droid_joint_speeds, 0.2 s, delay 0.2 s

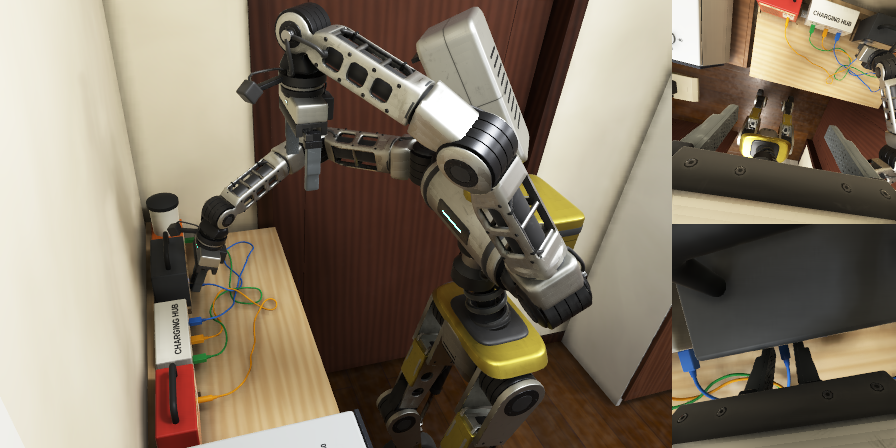R joints 83 48 -104 75 79 -54 35, 583 -321 898, 34 -1 -94, -2 -100 0, 23. L joints 148 -6 -121 46 154 -110 47, 403 -13 1368, 0 0 -100, 0 -100 0, 110. Torso joints 465. Base. Camera 598 716 1777, -27 -78 -57, -95 30 5

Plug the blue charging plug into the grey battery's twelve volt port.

[0.31, 0.56, 0.06, 0.99, -0.16, -0.40, 0.37, 0.45, 0.00, 0.00, 0.00, -0.01, 0.00, 0.00, 0.00, 0.00, 0.000, 0.000, 0.000, 0.00]
